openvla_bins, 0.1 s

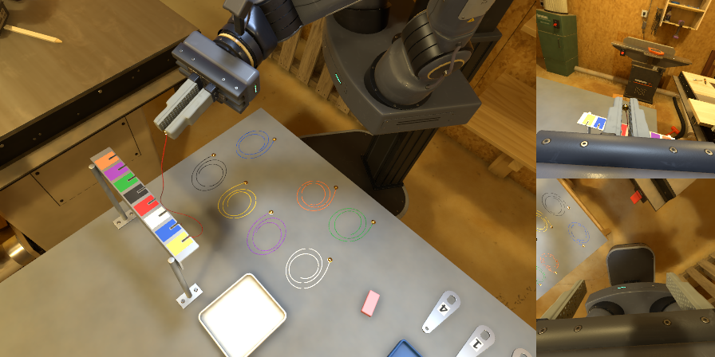R -1 -446 669, -5 53 85, -18 -84 52, 110. L -126 -69 468, -60 76 -24, -80 -57 19, 9. Camera 700, 5 -53 -84

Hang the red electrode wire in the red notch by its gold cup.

128 128 128 128 128 128 255 125 139 142 123 132 127 17
